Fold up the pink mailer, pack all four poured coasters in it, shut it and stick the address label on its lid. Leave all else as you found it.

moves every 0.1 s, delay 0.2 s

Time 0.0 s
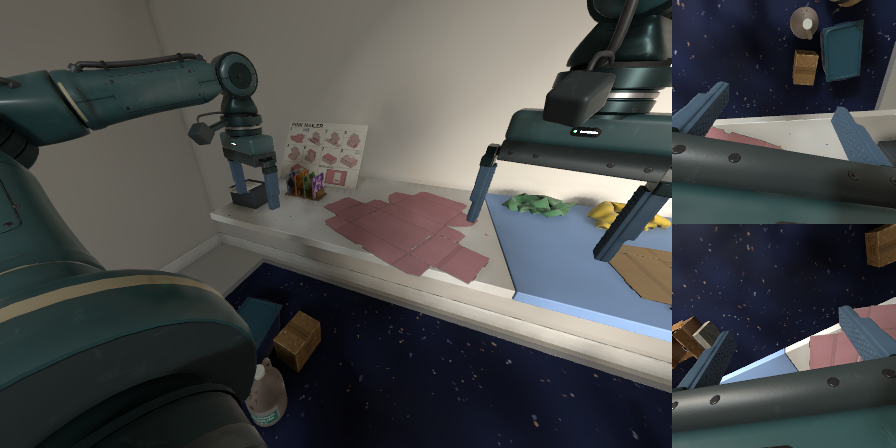C530 R558536306500600501424499566110e588495238 L459549360500600500424500565110e404509310 E540531

hold
R500498500 L500498500
R500492500e500492500 L500492500e500492500
R500485500e500484500 L500485500e500484500
R500478500e500479500 L500478500e500479500
R500473500e498478500 L500473500e501477500
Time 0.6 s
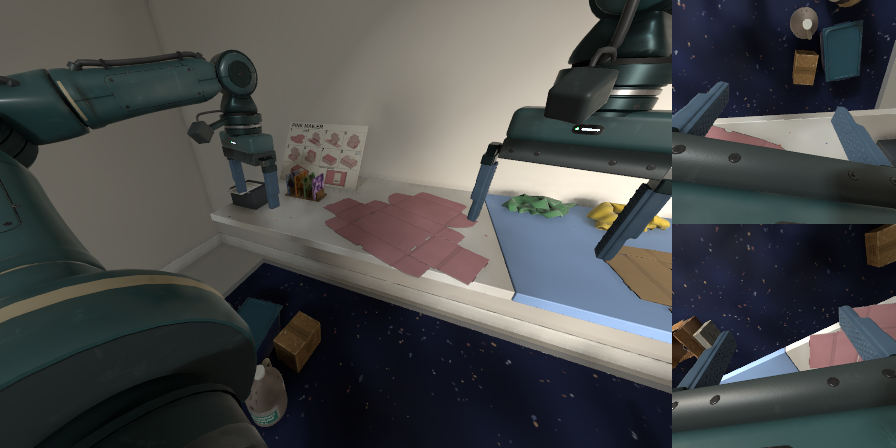C530 R558536306500600501424499566110e588496238 L459549360500600500424500565110e405510310 E540531

R500475500e499478500 L500475500e501477500
R499478500e500478500 L500478500e500478500
R500479500e500478500 L500479500e500478500
R500479500e500479500 L500479500e500479500
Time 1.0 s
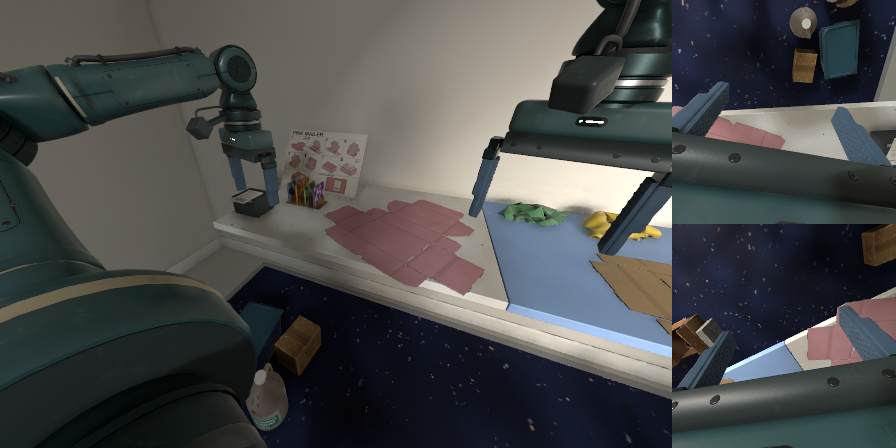C530 R558534306500600501424499566110e588495238 L459548360500600500424500565110e405509310 E540531

R500479500e500479500 L500479500e500479500
R500480500e500479500 L500480500e500479500
R500480500e500479500 L500480500e500479500
R500482500e501480500 L500482500e499481500
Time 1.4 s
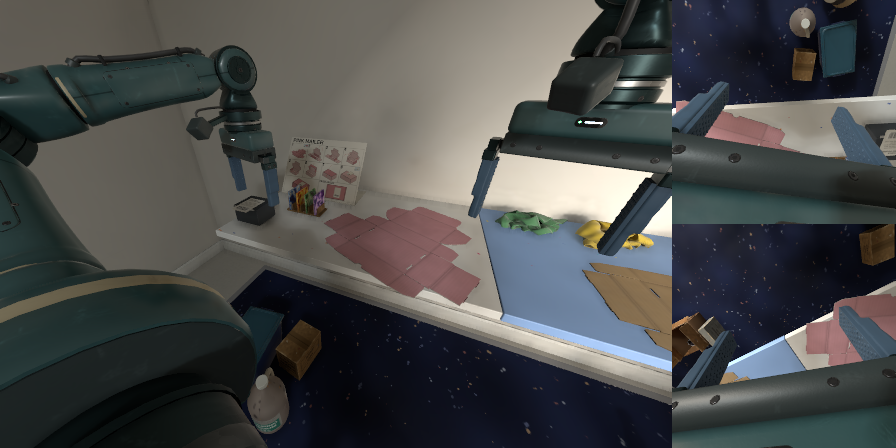C530 R558534306500600501424499566110e588495238 L459548360500600500424500565110e405509310 E540531

R500487500e502483500 L500487500e498484501
hold
hold
hold
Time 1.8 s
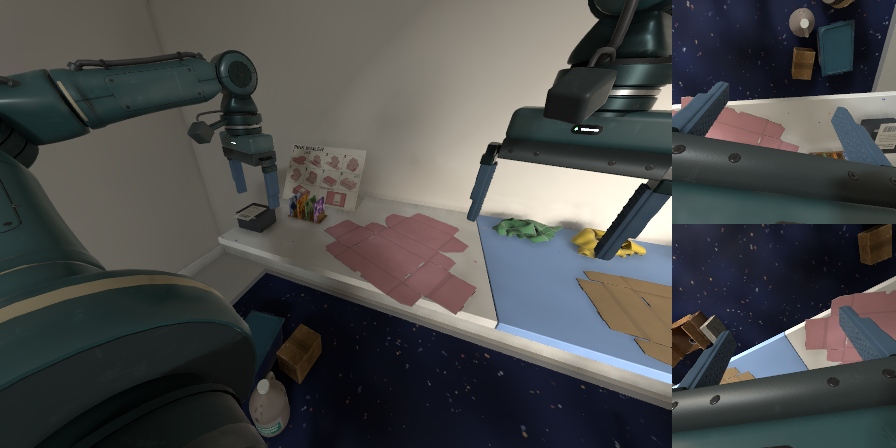C530 R558536306500600501424499566110e588495238 L459549360500600500424500565110e405510310 E540531

hold
hold
B501500500
B505504502
B514509506
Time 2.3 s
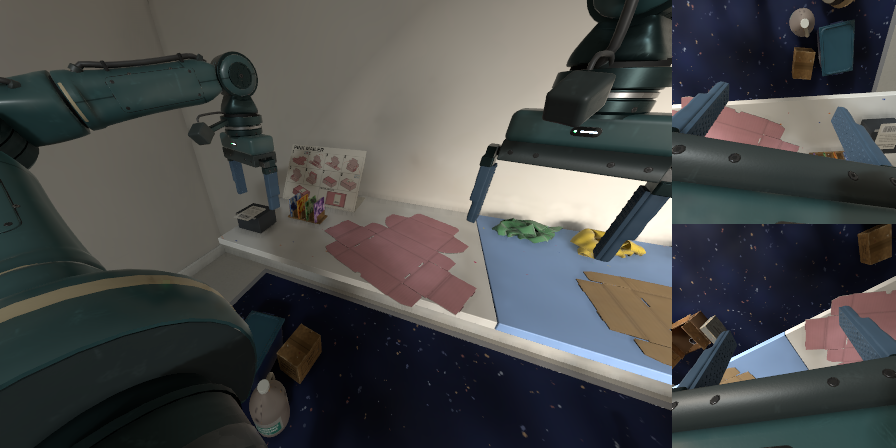C530 R558536306500600501424499566110e588495238 L459549360500600500424500565110e404509310 E540531

B524516511
B533522515
B540527518
B545531520
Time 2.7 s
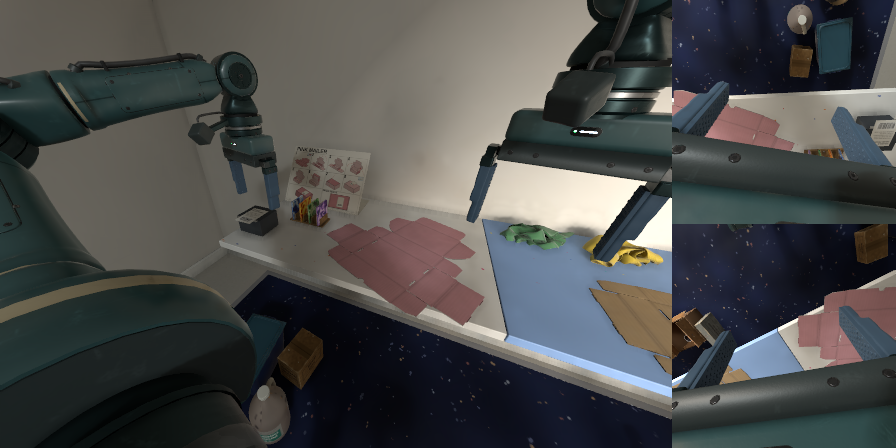C530 R558536306500600501424499566110e588495235 L459549360500600500424500565110e405509309 E540531

B550534523
B553536524
B554537525
B554537524
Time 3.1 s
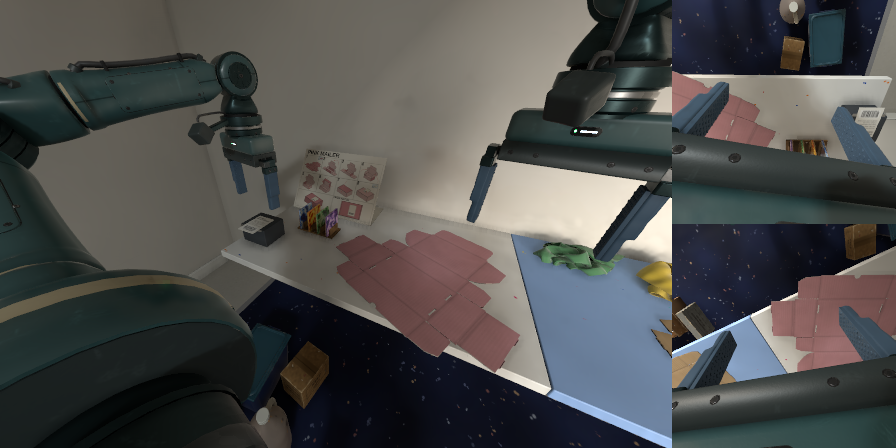C530 R558536306500600501424499566110e588495234 L459549360500600500424500565110e405509307 E540531

B551535523
B548533522
B542529519
B536524516
